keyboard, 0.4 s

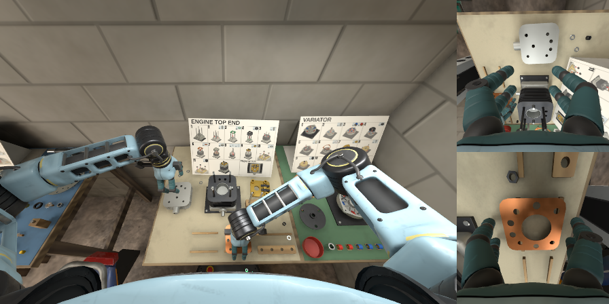R 40 695 108, 0 100 0, 1 0 -100, 112, tips 19 -66 131, 19 66 131, -19 66 131, -19 -66 131. L -205 522 270, 0 100 -1, 1 1 100, 57, tips 19 37 131, 19 -37 131, -19 -37 131, -19 36 131. Base. Head 0 52. Camera 1526, 0 79 62, 100 0 0

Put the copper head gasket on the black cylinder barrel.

R> f9 w1
